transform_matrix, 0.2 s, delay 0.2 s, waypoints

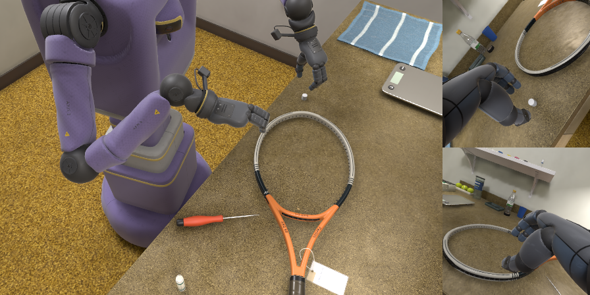R 500 -270 133, 42 32 -85, 90 -21 37, 44, tips 16 10 106, 26 70 106, 7 70 106. L 598 5 71, -1 0 -100, -81 59 0, 44, tips 17 -10 106, 26 -70 107, 7 -70 107. Camera 606 -848 777, -19 59 -78, 95 30 0
right matrix: 0.057 0.904 0.423 0.500 0.926 -0.206 0.315 -0.270 0.372 0.374 -0.850 0.133; gripper: 0.044; thumb: 0.016 0.010 0.106; index: 0.026 0.070 0.106; middle: 0.007 0.070 0.106
left matrix: -0.589 -0.808 -0.006 0.598 -0.808 0.589 -0.001 0.005 0.004 0.004 -1.000 0.071; gripper: 0.044; thumb: 0.017 -0.010 0.106; index: 0.026 -0.070 0.107; middle: 0.007 -0.070 0.107

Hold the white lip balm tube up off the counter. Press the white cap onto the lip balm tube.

right matrix: 0.233 0.785 0.574 0.469 0.821 -0.475 0.316 -0.354 0.521 0.398 -0.755 0.137; index: 0.026 0.070 0.107; middle: 0.007 0.070 0.107
left matrix: -0.576 -0.817 -0.004 0.601 -0.817 0.576 -0.004 -0.007 0.006 0.001 -1.000 0.049
